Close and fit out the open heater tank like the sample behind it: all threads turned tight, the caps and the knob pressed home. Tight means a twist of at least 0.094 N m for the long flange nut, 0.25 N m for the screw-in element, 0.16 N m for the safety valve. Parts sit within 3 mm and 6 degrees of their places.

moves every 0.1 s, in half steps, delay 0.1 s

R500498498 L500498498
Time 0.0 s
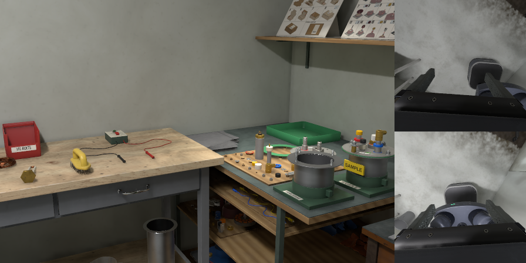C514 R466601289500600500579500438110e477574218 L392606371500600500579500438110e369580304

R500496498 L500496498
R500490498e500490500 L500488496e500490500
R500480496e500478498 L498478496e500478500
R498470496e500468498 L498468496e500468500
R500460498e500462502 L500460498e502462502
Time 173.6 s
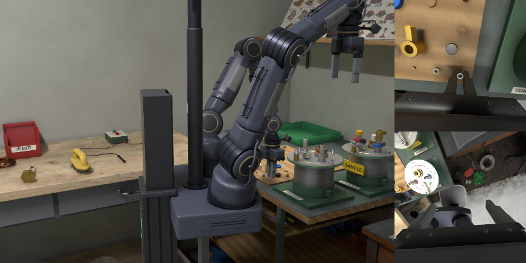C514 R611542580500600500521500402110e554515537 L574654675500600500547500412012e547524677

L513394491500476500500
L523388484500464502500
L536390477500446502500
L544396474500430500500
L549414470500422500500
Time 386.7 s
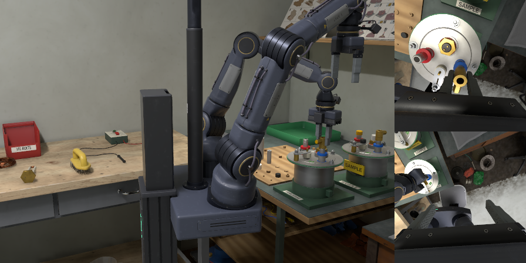C514 R611542580500600500521500402110e554515537 L613607629500600500558500418027e542517642

L498500500500620500500e510502529
L498500500500620500500
L498500500500622500500
L498500500500620500500
L498500500500620500500
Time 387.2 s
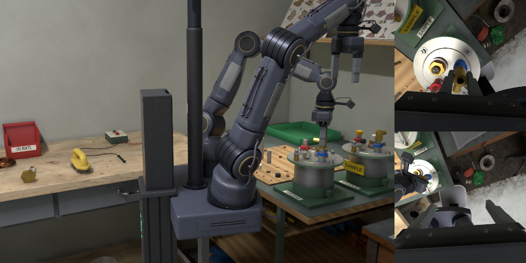C514 R611542580500600500521500402110e554515537 L613607629500600500454500411027e544517651

L498500500500620500500
L498502500500618500500
L498502500502618500500
L498502500502620500500
L498502500500620500500e508508521
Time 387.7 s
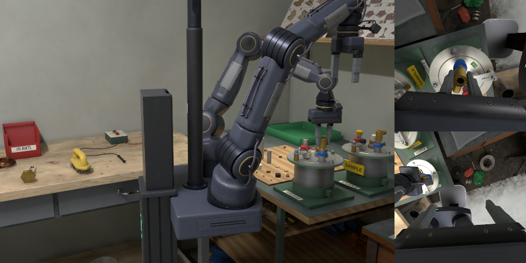C514 R611542580500600500521500402110e554515537 L613607629500600500400500500027e547519659

L496502500500618500500
L496502500500620500500
L496502500500620500500
L496502500500624500500
L496502500500610500500
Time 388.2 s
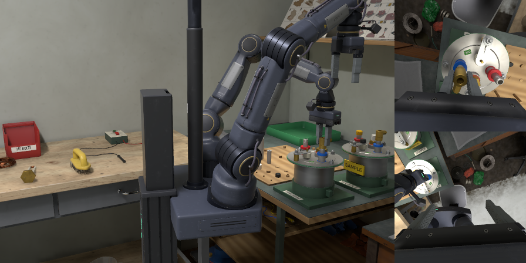C514 R611542580500600500521500402110e554515537 L613608629500600500444500583027e549522666

L496502500500566500500
L496502500500524500500
hold
hold
L496502500500500500540
L496502500500500500540
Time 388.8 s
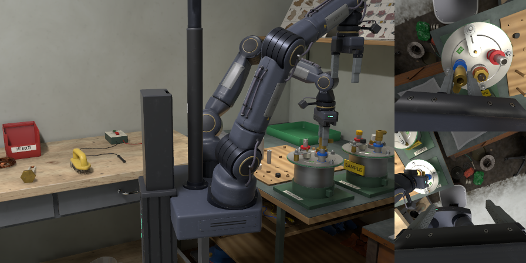C514 R611542580500600500521500402110e554515537 L613608629500600500494500600027e550523669

L496502500500498500540
L498500500500498500540
L498498500500498500536
hold
hold
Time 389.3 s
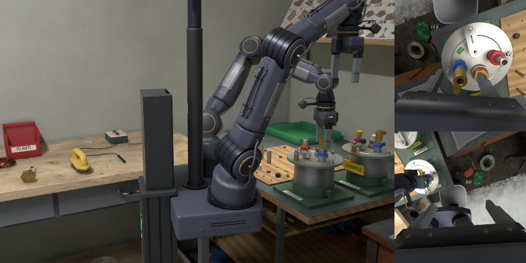C514 R611542580500600500521500402110e554515537 L613608628500600500493500600080e550523669

hold
L498500502500490500500
L498500502500446500500
L498498500500404500500
L496498498500384500500
